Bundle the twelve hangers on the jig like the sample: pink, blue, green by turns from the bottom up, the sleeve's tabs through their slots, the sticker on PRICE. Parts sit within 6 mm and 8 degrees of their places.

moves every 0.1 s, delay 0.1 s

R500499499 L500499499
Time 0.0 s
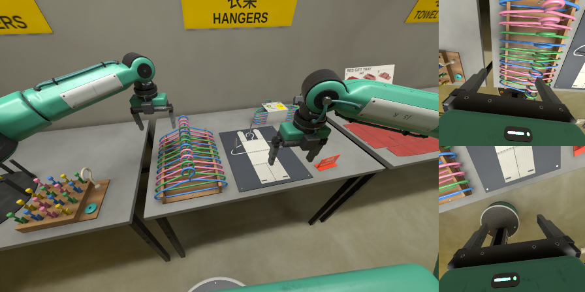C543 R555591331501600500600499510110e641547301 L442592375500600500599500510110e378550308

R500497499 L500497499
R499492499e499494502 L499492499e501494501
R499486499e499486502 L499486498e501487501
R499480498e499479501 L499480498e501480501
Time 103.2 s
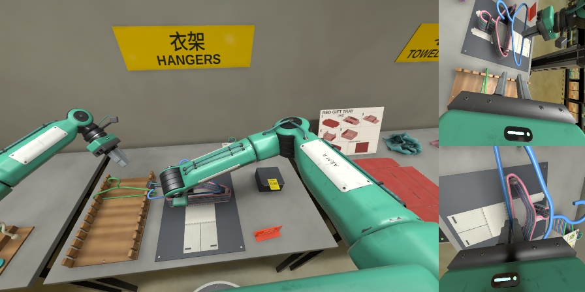C543 R467652339497594533489467594006e556575339 L407621354560576475510461408021e355584276

R516507510488500498500 L450511487519500503500
R516507510487501499500 L452516487518500503500
R516507510487501499500 L456523488517500502500
R515506509489500499500 L471529492512500502500
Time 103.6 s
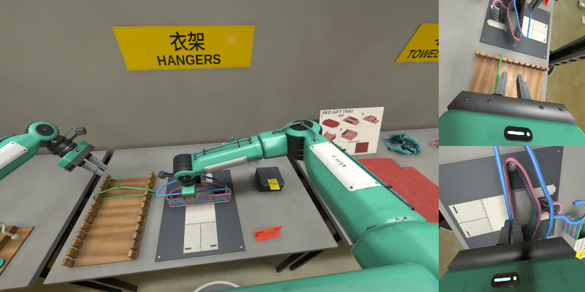C543 R473656344499599514489486598006e564577339 L385627349558582497511489401021e346581257

R512504507492500499500e507503499 L485530495506500501500
R507502504495500499500e501499500 L495520498
R503500501 L499506499
hold
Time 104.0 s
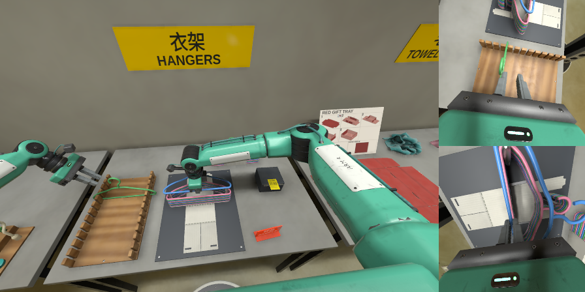C543 R478658347501600501489499599006e567579339 L376639347557582506511500401021e344582250

R501499498
hold
hold
R501504499501500501500 L502500509
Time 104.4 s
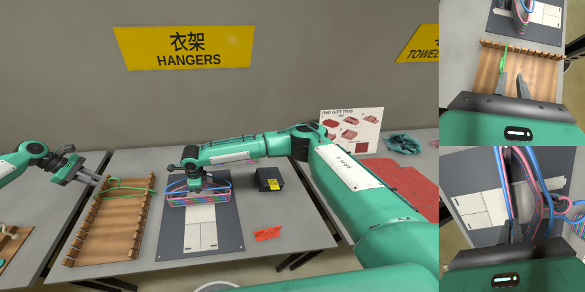C543 R478658347501600501489499599006e567578339 L376639347557582506511500401021e344582250

R502509499502500501500 L503503519501500500500
R502515499 L508511519
R502519499501500500500 L512517513
R501519499 L513518506
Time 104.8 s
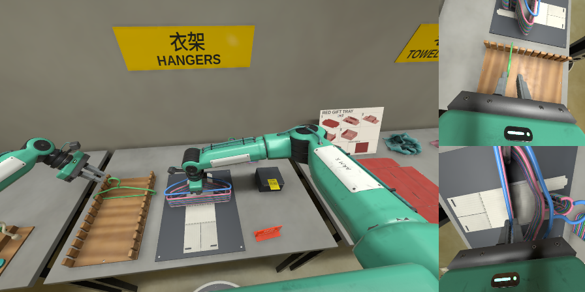C543 R478662347500600503489497599006e567581338 L377641353557582507511501401021e346585256

R501516499 L512514502
R501510499 L508508499
R501504499 L505503499
hold
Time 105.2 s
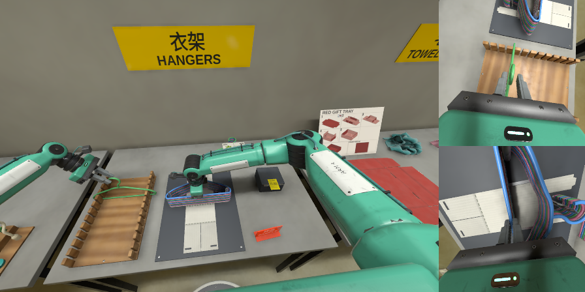C543 R478669347501600503489497599006e566585337 L382648355557582507511501401021e348589258

hold
R501499500501500500511 L501499499500500500478
hold
hold
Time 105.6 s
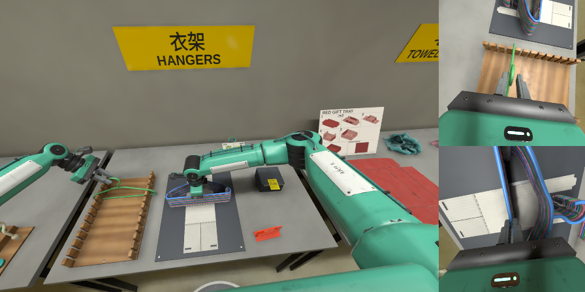C543 R478670347501600504489496599014e566585337 L382648355557582507511501401009e348589258

hold
R501497498500500500513 L501496499
R500485497501500501500 L501484499
R497472495504500501500 L501469499e497488502
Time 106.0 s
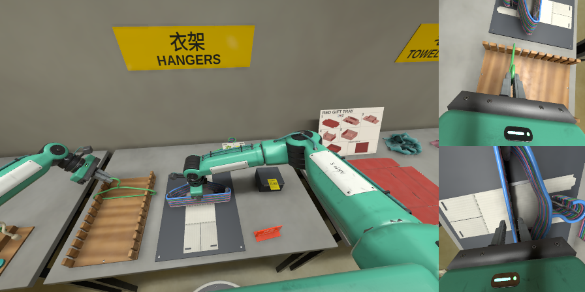C543 R478669347501600504489496599030e566585337 L382648355557582507511501401005e348589258

R489467488510500501500 L502455499e496485501
R482470481516500501500 L504449498499500500500e497485503
R479473479519500502500 L515453496494500499500e500488510
R478475480519500502500 L529462494489500498500
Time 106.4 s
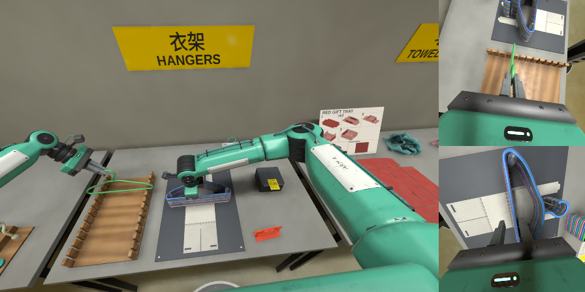C543 R473657342499598518489482598030e563578339 L382632355557582506511500401005e346583257

R479476480518500502500 L542474493485500498500
R480476480518500502500 L548483492482501498500
R479476479519500502500e461487496 L550488492481501498500
R479476479518500502500e459485494 L549489492482500498500
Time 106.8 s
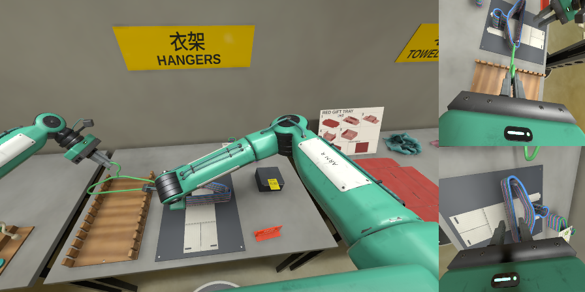C543 R464647334496590544490456589030e550572339 L398620352559580489511479403005e349581266

R482478481516500502500 L550491494482500498500
R486483485513500501500 L550493498482500497500
R493490491507500500500 L552496503481500497500e527509538
L554499506481500498500e531508540
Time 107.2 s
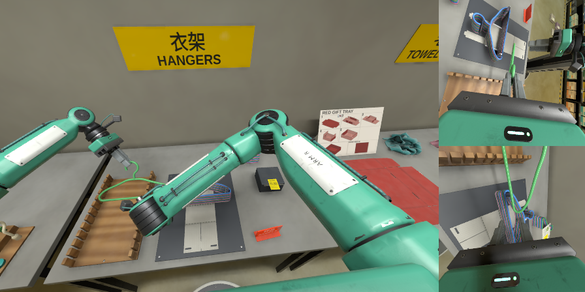C543 R456638327494577564492436576030e535567337 L419616350561573468509454412005e357584279

L554501510482500498500
L551504512483499498500
L544504511486499498500
L534503509489500499500
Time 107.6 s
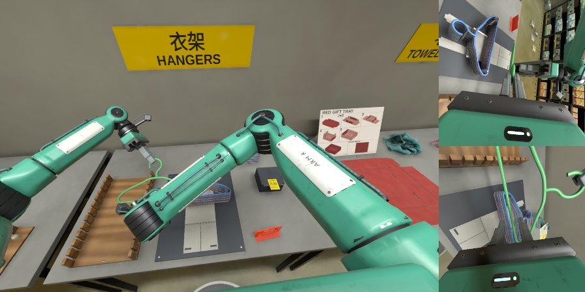C544 R455637326494576565491435575030e533566336 L440617354563559450507431428005e371589295

L519502504494500500500
L508500500
hold
hold
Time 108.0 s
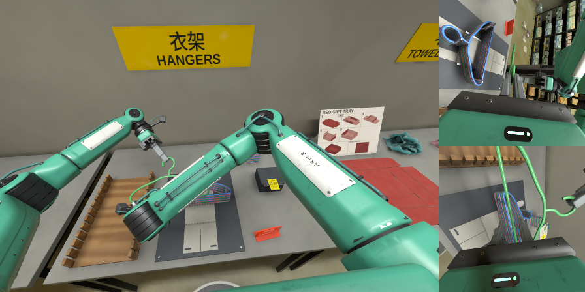C544 R454637325494576565491435575030e533567335 L450618357563553444507424436005e378591301

hold
hold
R499506506500500501500
R497513511 L501499499
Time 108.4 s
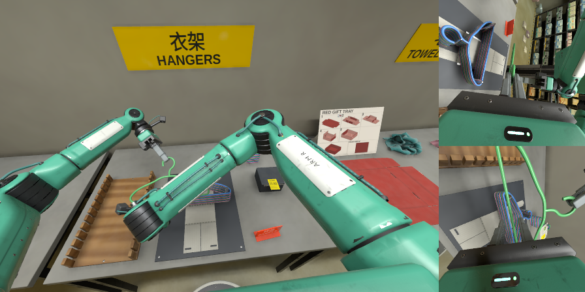C543 R455637326494576565491435575030e533567336 L450618357563553444507424436005e379591301

R497515512
R499512510
R500506505
R501501501
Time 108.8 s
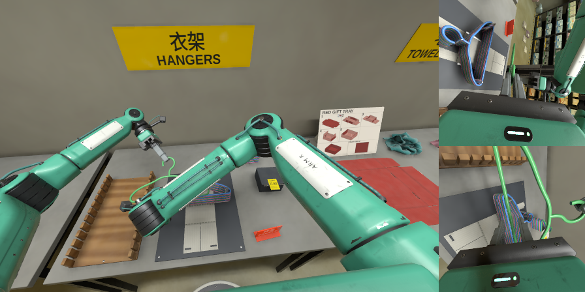C543 R453643330493576565492435575030e534570336 L450618357563553444507424436005e379591301

hold
R501499499500500500470
hold
hold
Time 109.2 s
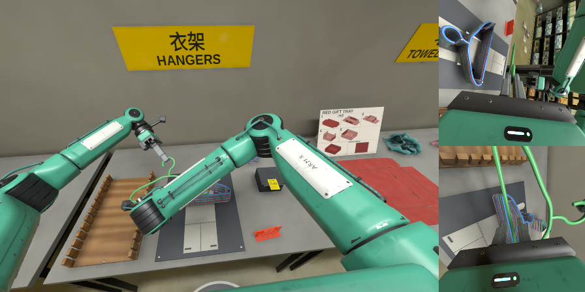C543 R453644331493576565492435575014e534570336 L450618357563553444507424435005e378591301

hold
L501499498500500500516
hold
hold
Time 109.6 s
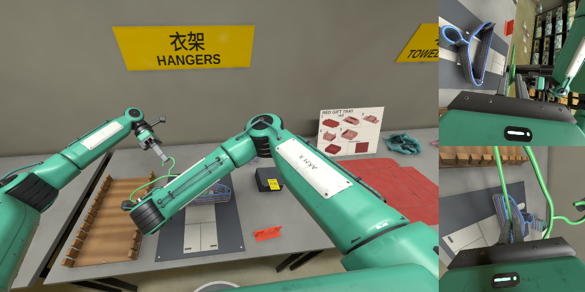C543 R453644331493576565492435575006e534570336 L449618357563553444507424436022e379591301

hold
R502500499 L500498501
R506505497497500500500 L491493508500499501500
R510510497493500500500 L482489515500497503500e502486507
R515511503489500499500 L476493518500492507500
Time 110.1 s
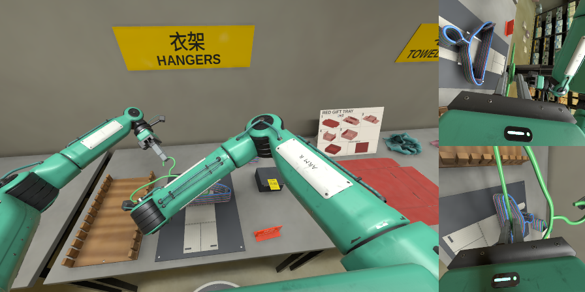C543 R454645331494577564492436576006e535571336 L448617358564553444508424436021e379590302

R518510509487500499500 L476501516501488511500
R519509513485500499500e531502506 L478507513501486513500
R519509512485500499500e530501505 L481510510501486513500
R519508512485500499500 L482511508501486513500
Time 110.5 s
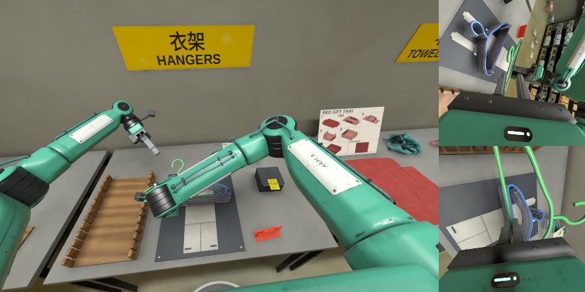C544 R461650334495587548491451587006e546572338 L438618366563562454528427438021e375585301

R519508513485500498500 L482512508501486513500
R519508513485500498500 L482511509501486513500
R519508512485500499500 L482512509501486513500
R519507512485500499500 L483511508501486513500
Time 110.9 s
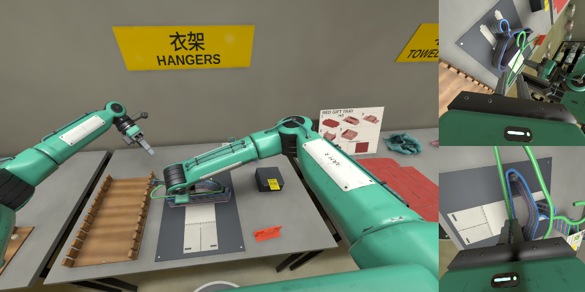C543 R468654340498596527490472596006e557574339 L429623370558575468553435446021e371582297

R519507512486500498500 L482511507500486513500
R516506510488500498500 L484509506500488511500
R513505508490500499500 L488507505501491509500
R508502505 L494504503501495506500
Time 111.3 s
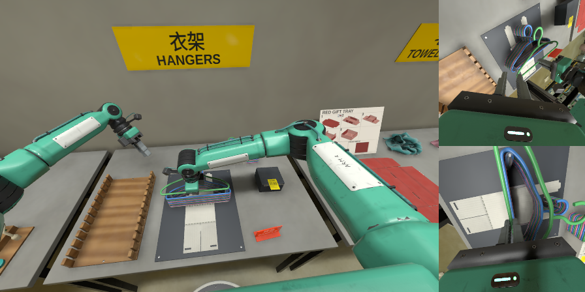C544 R476657345500600507489493599006e565577339 L422628373549584479574447459021e368581295

hold
R501499498500500500500
hold
R501499499
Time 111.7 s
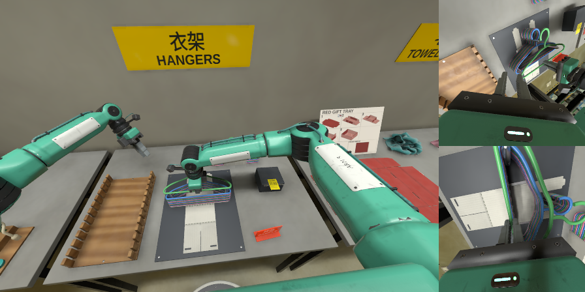C544 R478658346500600502489498599006e567578339 L420629375546587482578451462021e367580295

hold
L501498499
hold
L501498498
hold
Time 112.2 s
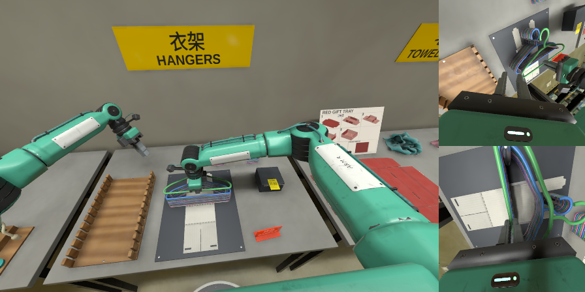C544 R478658346500600502489498599006e567578339 L420629375546587482578451461021e367580295

hold
L501499499
hold
R501503499 L502501499500499501495
R501509499500500499500e494501500 L504503500500497502500
R501516499e493506499 L507506501501495504500e503498504
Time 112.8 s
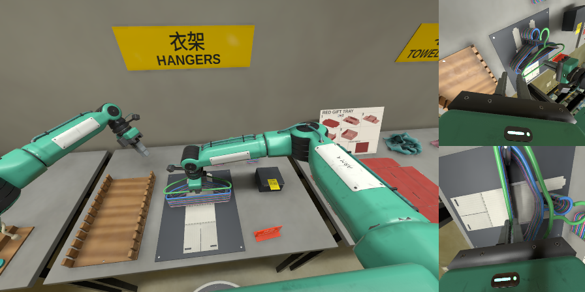C544 R478659346500600502489498599006e567578339 L420629374546587482578451462016e367580294

R501521500 L508509502501494505500
R502520500 L508510502500494506500
R502511500501500500500 L509510502500494506500
R501502499501500500511 L510510502501494506500
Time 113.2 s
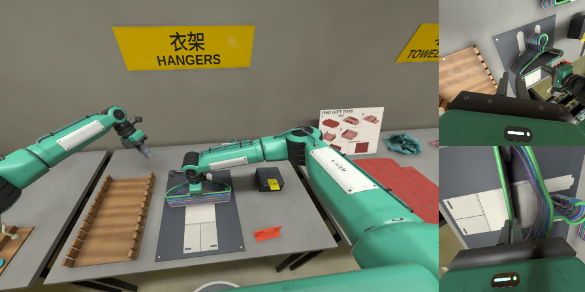C543 R478667347501600501489499599006e565582338 L422634376541590486584457468016e368580295

L509511501501493506500
R501491499 L509510502501493505500
R501477500 L509510502500494505500
R503469504500505500500 L509510502500494506500
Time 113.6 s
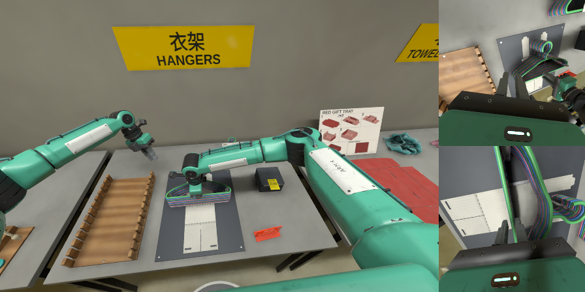C543 R478667346502600502489498599017e565582338 L426638377534593490590464477016e369581296

R507472509500512500500 L508510502500493506500
R509481514500517500500 L509510502501493506500
R509491516500519500500e504494501 L509510502501494506500
R510497517500519500500e505499500 L508510502501494506500
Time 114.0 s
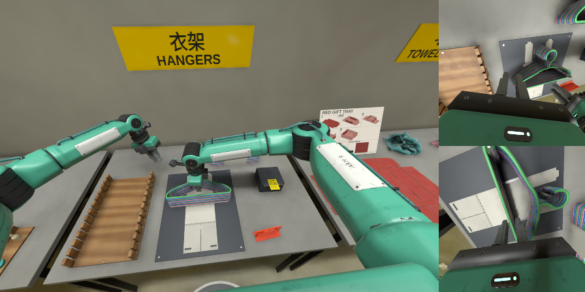C543 R480656350502600502504498600017e568577339 L429643378527596494595472486016e372582299

R510499516500519500500e506503499 L508510502500494506500
R510500516500519500500e505503499 L509510501500494506500
R509500516501519500500e501501500 L509510502500493506500
R510500516501519500500 L509510502501493506500
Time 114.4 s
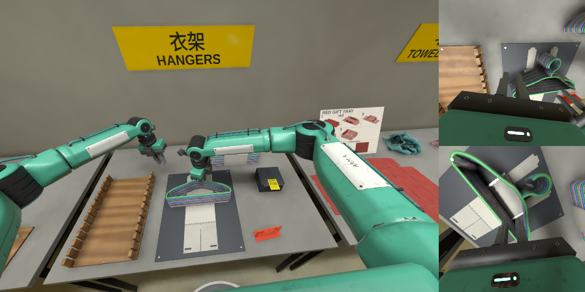C544 R483655358502600502532498595017e570576339 L432648379519598496598481494016e375583301

R510499516500519500500 L509511502501494506500e513499511
R510499516500519500500 L509512501500494506500e513501509
R509499516501519500500 L509513501500493506500e515505510
R509500516501519500500 L510516501501493506500e516507510
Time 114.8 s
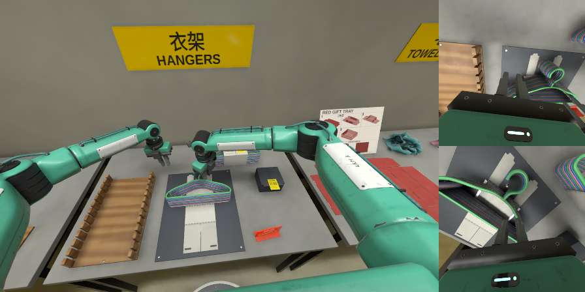C544 R487655365503600501558497582017e572577339 L436654381511599498599489504016e379583304

R509499516500519500500 L510517502501494506500
R509499516500519500500 L510517502500495505500
R509499516501519500500 L511518501500495504500
R509500516501519500500 L510519501501496504500
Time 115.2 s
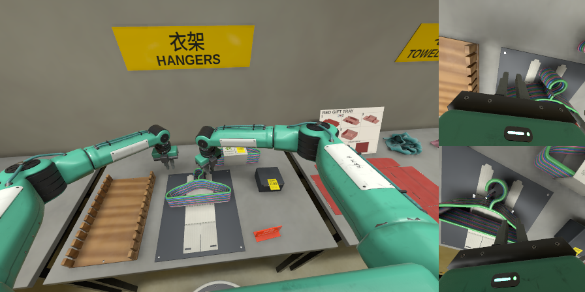C544 R491656372503600501579497562017e573577338 L440661382503600499599498513016e385586308

R509500516500519500500 L509518500501497503500
R509500516500520500500 L508518500500497503500
R509502516500519500500 L508518500
R509506516501519500500 L508519500
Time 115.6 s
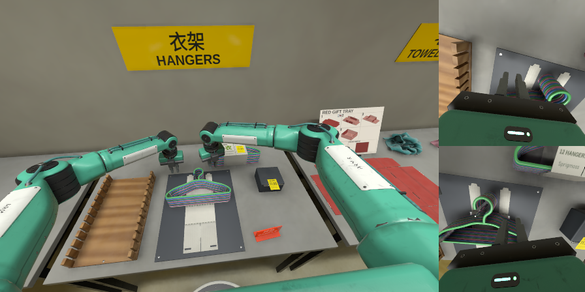C544 R494656380503600501593497537017e573579338 L443670382498600499598502519016e391590310

R509510516501519500500e493505500 L507519500
R507519514501517500500 L506518500
R505530511500514500500 L506518499
R503541506500509500500 L506517499e513508503
